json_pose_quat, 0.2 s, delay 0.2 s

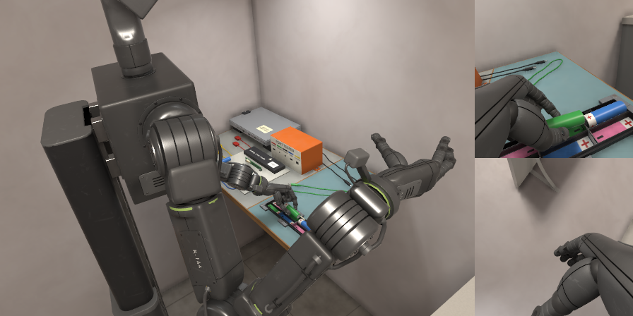R 395 -366 502, 61 78 13, 79 -60 -9, 81, tips 13 -10 103, 18 89 104, 3 90 105, -11 90 102, -24 88 86. L 412 71 36, 20 -51 -84, -98 -15 -14, 6, tips 13 -26 104, 13 -52 105, 5 -38 53, -9 -36 47, -18 -35 42. Base. Camera -10 -726 805, 27 81 -52, 92 -38 -12
{"right": {"position": [0.395, -0.366, 0.502], "rotation": [0.361, -0.604, -0.263, -0.661], "gripper": 0.081, "thumb": [0.013, -0.010, 0.103], "index": [0.018, 0.089, 0.104], "middle": [0.003, 0.090, 0.105], "ring": [-0.011, 0.090, 0.102], "little": [-0.024, 0.088, 0.086]}, "left": {"position": [0.412, 0.071, 0.036], "rotation": [0.128, 0.715, -0.638, 0.254], "gripper": 0.006, "thumb": [0.013, -0.026, 0.104], "index": [0.013, -0.052, 0.105], "middle": [0.005, -0.038, 0.053], "ring": [-0.009, -0.036, 0.047], "little": [-0.018, -0.035, 0.042]}, "base": [0.000, 0.000, 0.000]}

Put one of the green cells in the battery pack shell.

{"left": {"position": [0.413, 0.069, 0.025], "rotation": [0.128, 0.716, -0.638, 0.254], "gripper": 0.000, "thumb": [0.014, -0.036, 0.102], "index": [0.015, -0.042, 0.102], "middle": [0.005, -0.037, 0.054]}}
